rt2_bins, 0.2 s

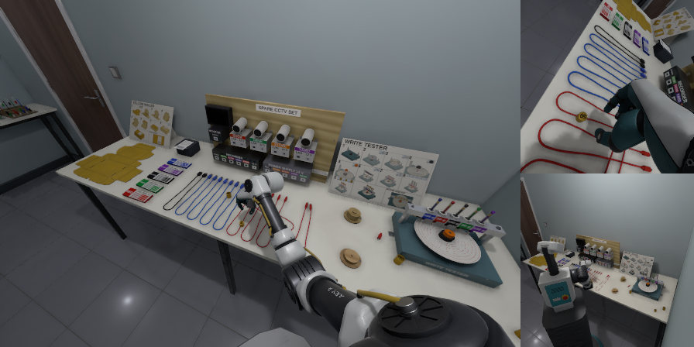R 582 -235 105, 1 0 -100, 85 52 1, 17, tips 15 24 124, 15 70 125, 6 44 74, -10 41 66, -21 39 59. Base. Camera 71 -43 736, 70 -35 -62, -45 -89 0

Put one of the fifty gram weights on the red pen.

0 132 140 103 128 131 125 208 128 128 128 128 128 128 128 128 128 128 128 128 128 128 128 128 128 128
